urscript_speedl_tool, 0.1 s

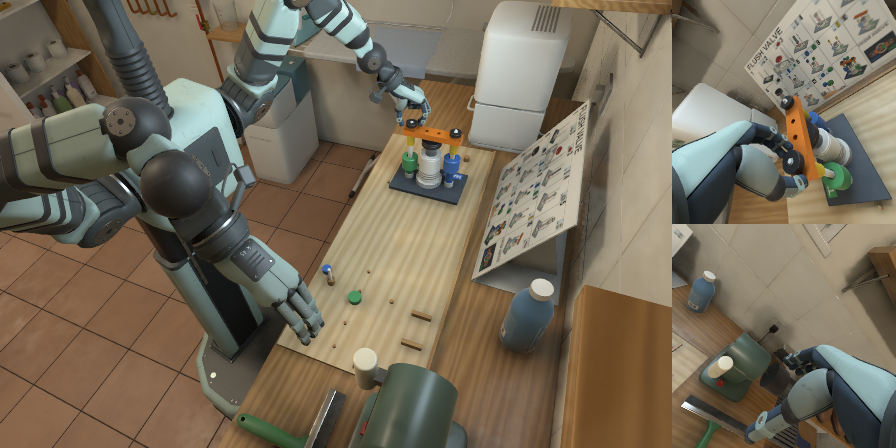R -108 465 279, 0 100 0, 82 0 -57, 81, tips 13 -10 103, 18 89 104, 3 90 105, -11 90 102. L 134 671 933, 0 100 0, -100 0 0, 34, tips 13 -16 104, 20 -63 105, 5 -62 105, -8 -33 55. Base. Camera 883, -7 75 66, 100 9 0

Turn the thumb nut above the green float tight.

speedl(in_tool([-0.006, 0.001, 0.001, 0.00, 0.00, 0.00]), a=5) # right
rq_move(0) # right
set_thumb([0.000, 0.000, 0.000]) # right
set_index([0.000, 0.000, 0.000]) # right
set_middle([0.000, 0.000, 0.000]) # right
set_ring([0.000, 0.000, 0.000]) # right
speedl(in_tool([0.005, 0.009, -0.008, 0.04, 0.01, -1.91]), a=5) # left
rq_move(147) # left
set_thumb([0.000, 0.000, 0.000]) # left
set_index([0.000, 0.000, 0.000]) # left
set_middle([0.000, 0.000, 0.000]) # left
set_ring([0.000, 0.000, 0.000]) # left
set_base([0.000, 0.000, 0.00])
